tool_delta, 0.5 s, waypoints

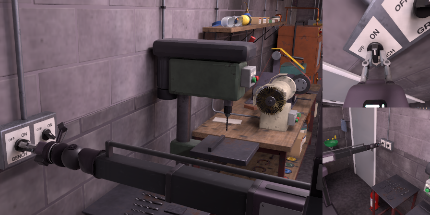R -428 428 1139, -90 1 44, 32 70 64, 16. Camera 1641, 0 25 97, 100 -1 0

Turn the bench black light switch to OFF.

R500500500500500493484
